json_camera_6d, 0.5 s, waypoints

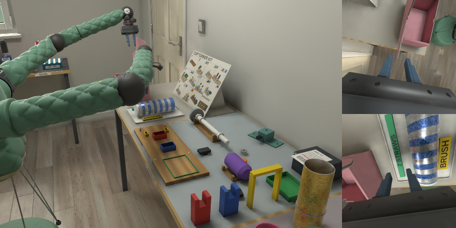R -145 -131 1602, -5 83 55, 36 53 -77, 37. L -260 -466 1967, 16 99 1, -93 16 -32, 30. Base. Camera 643, -2 -92 -40
{"right": {"position": [-0.145, -0.131, 1.602], "rotation": [0.933, -0.160, 0.323, 0.357, 0.529, -0.770], "gripper": 0.037}, "left": {"position": [-0.260, -0.466, 1.967], "rotation": [0.316, -0.038, -0.948, -0.935, 0.158, -0.318], "gripper": 0.030}, "base": [0.000, 0.000, 0.000]}

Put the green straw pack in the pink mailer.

{"right": {"position": [-0.151, -0.061, 1.647], "rotation": [0.938, -0.153, 0.311, 0.346, 0.466, -0.815], "gripper": 0.034}, "left": {"position": [-0.259, -0.465, 1.968], "rotation": [0.317, -0.038, -0.948, -0.935, 0.157, -0.319], "gripper": 0.030}, "base": [0.000, 0.000, 0.000]}
